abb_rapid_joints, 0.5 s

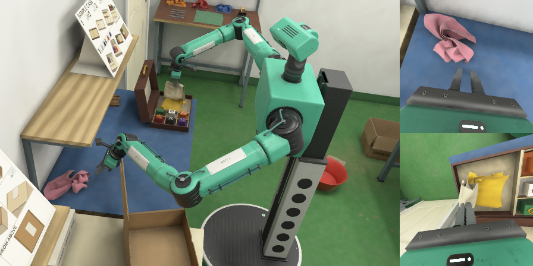R joints 104 70 -123 103 -101 77 -146, 534 -506 902, 0 -23 -97, -1 97 -23, 3. L joints 65 29 -79 78 40 -62 58, 779 165 834, 57 0 -82, 1 -100 1, 22. Torso joints 645. Base. Camera 417 1350 2007, -3 -79 -61, -99 -6 13
T_ROB_R: MoveAbsJ [104.2,69.9,-122.7,102.6,-101.1,77.1,-146.4], vmax, fine, tool0;
T_ROB_R: g_MoveTo 2.6;
T_ROB_L: MoveAbsJ [64.5,28.9,-78.9,77.8,39.6,-61.7,57.6], vmax, fine, tool0;
T_ROB_L: g_MoveTo 21.9;
Set_torso [645.4];
Set_base [0.0,0.0,0.0];

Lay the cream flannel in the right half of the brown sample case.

T_ROB_R: MoveAbsJ [99.4,66.5,-121.9,104.1,-105.7,76.5,-139.6], vmax, fine, tool0;
T_ROB_R: g_MoveTo 3.8;
T_ROB_L: MoveAbsJ [64.4,28.8,-78.9,77.7,39.4,-61.6,57.6], vmax, fine, tool0;
Set_torso [646.9];
